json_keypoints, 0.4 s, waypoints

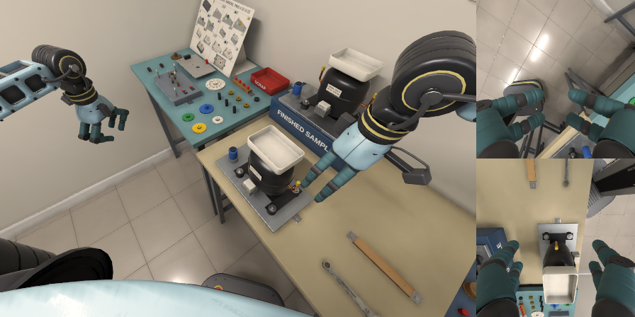R 370 -124 1060, 5 7 -100, -76 65 1, 106, tips 19 -61 132, 19 61 131, -19 61 132, -19 -61 131. L 435 480 960, 0 0 -100, 99 -11 0, 28, tips 19 22 109, 19 -22 109, -19 -22 109, -19 22 108. Base. Camera 125 18 1393, 58 13 -80, 22 -97 0
{"right": {"points": [364.5, -132.5, 1179.8, 418.2, -165.4, 1059.7, 322.5, -82.9, 1060.8], "thumb": [18.6, -61.3, 131.7], "index": [18.6, 61.3, 131.4], "middle": [-18.6, 61.1, 131.6], "ring": [-18.6, -61.0, 131.5]}, "left": {"points": [435.7, 479.9, 1080.2, 459.2, 477.1, 960.1, 411.5, 482.3, 960.2], "thumb": [18.6, 22.4, 109.1], "index": [18.6, -21.8, 109.2], "middle": [-18.6, -21.7, 109.3], "ring": [-18.6, 21.9, 108.5]}, "base": [0.0, 0.0, 0.000]}

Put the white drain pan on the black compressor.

{"right": {"points": [344.1, -160.3, 1185.1, 396.3, -194.0, 1064.7, 301.0, -112.0, 1066.1], "index": [18.6, 61.2, 131.5], "middle": [-18.6, 61.1, 131.7], "ring": [-18.6, -60.4, 131.6]}, "left": {"points": [435.8, 479.6, 1080.3, 459.2, 476.9, 960.3, 411.5, 482.1, 960.4], "thumb": [18.6, 22.9, 108.6], "index": [18.6, -21.8, 109.3], "middle": [-18.6, -21.6, 109.4], "ring": [-18.6, 22.0, 108.6]}, "base": [0.0, 0.1, 0.000]}
